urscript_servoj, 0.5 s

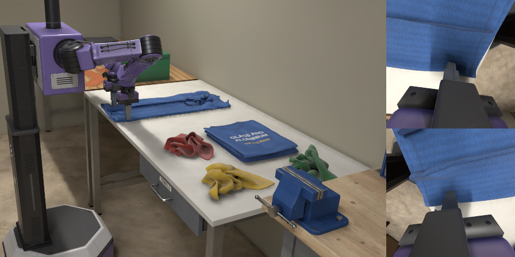R joints 103 25 55 121 -76 -69 23, 351 -65 817, 0 -1 -100, 100 0 0, 0. L joints 58 54 97 128 -84 -105 16, 357 149 816, 0 0 -100, -100 1 0, 0. Torso joints 742. Base. Camera -334 -1903 1546, 46 81 -37, 88 -48 5
servoj([1.7956, 0.4451, 0.9537, 2.1126, -1.3267, -1.2091, 0.3943]) # right
rq_move(255) # right
servoj([1.0078, 0.9355, 1.7013, 2.2301, -1.4574, -1.8274, 0.2827]) # left
rq_move(255) # left
set_torso([0.742])
set_base([0.000, 0.000, 0.0000])

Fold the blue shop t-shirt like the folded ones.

servoj([1.8188, 0.4238, 0.9244, 2.2215, -1.3873, -1.1860, 0.5209]) # right
servoj([0.9951, 0.9867, 1.6425, 2.3579, -1.5089, -1.8184, 0.3701]) # left
set_base([0.000, 0.000, 0.0004])
